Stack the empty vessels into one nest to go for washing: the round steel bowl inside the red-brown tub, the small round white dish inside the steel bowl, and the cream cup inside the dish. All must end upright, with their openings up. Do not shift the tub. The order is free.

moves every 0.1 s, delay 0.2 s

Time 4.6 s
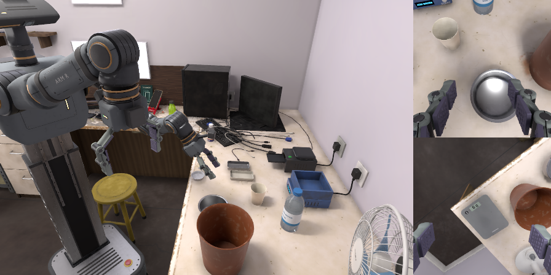C530 R460578352500600500568500573106e387548378 L506646429557581485474500403056e430630500

L494550486502500508500
L495542488501500506500
L496532491501500504500
L497517495
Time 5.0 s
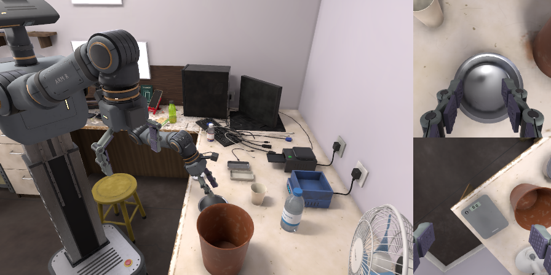C530 R460578352500600500568500573106e387548378 L505665424548587487475500403048e423636489

hold
hold
hold
hold
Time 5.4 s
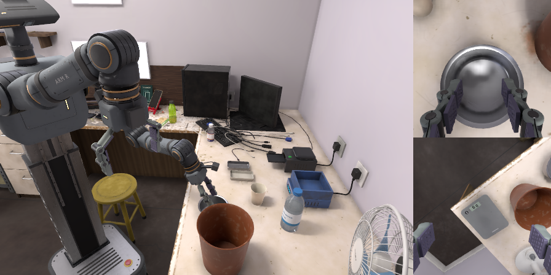C530 R460578352499600500568500573106e387548378 L504671422546588488474500403048e421637485

hold
hold
hold
L498497501
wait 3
L501507499502500505500
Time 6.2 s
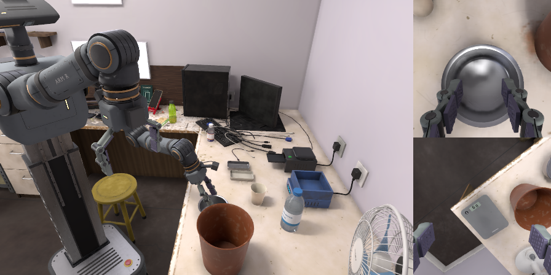C530 R460578352499600500568500573106e387548378 L504671422546588488474500403048e421637485

L504514499503500511500
L505520498505500517500
L505522499505500519500
L503525498504500516500
L502527499503500512500
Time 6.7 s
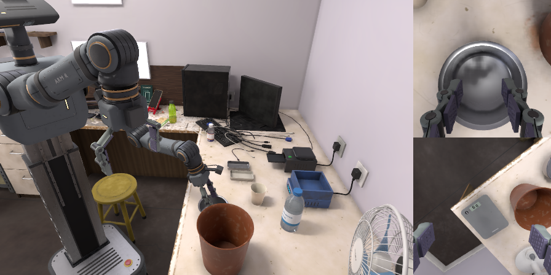C530 R460578352500600500568500573106e387548378 L505675422536593490475500403048e425635481

L500525500
L499519500
L499512500
L499507500500501500530
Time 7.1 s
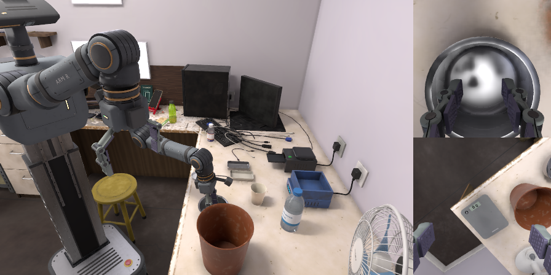C530 R460578352500600500568500573106e387548378 L507685422520598495475500403048e431632475

L499504500
hold
hold
hold
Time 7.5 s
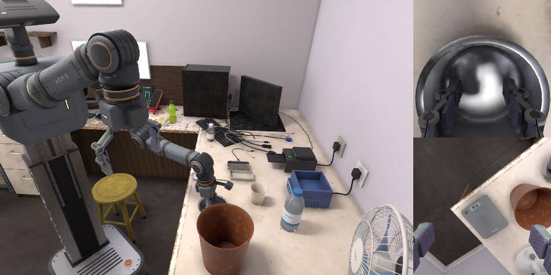C530 R460578352500600500568500573106e387548378 L507689422519598494474500403055e431632474

hold
L499496501
L499489501
L499480500
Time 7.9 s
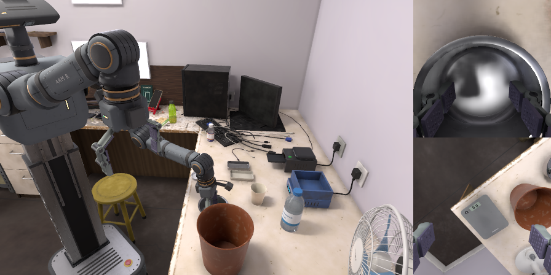C530 R460578352499600500568500573106e387548378 L507689422519598494474500404076e431632474

L498465500
L498452500
L498442500
L499437500
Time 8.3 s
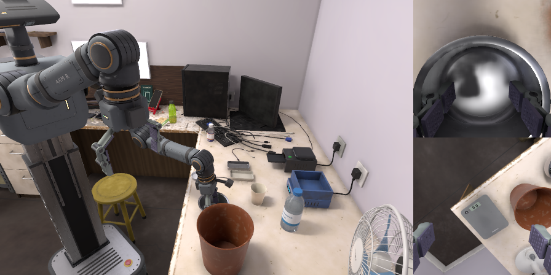C530 R460578352499600500568500573106e387548378 L507684422520598494474500403076e431632475

L499436499
L499436496
L501439487
L502443476
